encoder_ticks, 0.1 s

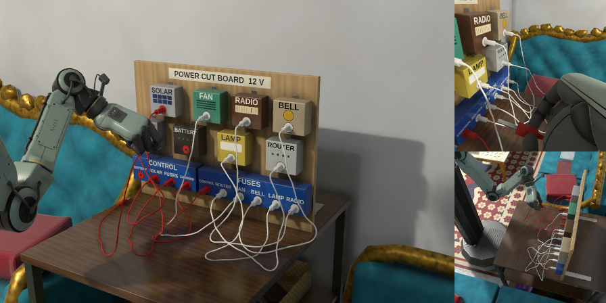R joints -14 15 121 -48 -108 86, 606 -36 250, 50 -4 -87, -1 -100 4, 0, tips 22 43 128, 24 70 131, 8 54 76, -14 52 68. Torso joints 645. Base. Camera -471 -949 694, 81 50 -31, 52 -85 -1
1892,2217,3420,1498,819,3031,0,22,43,128,24,70,131,8,54,76,-14,52,68,645,0,0,2048

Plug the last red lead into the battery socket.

1896,2256,3302,1449,886,3069,0,25,63,117,28,50,119,8,53,76,-13,51,67,645,0,0,2048
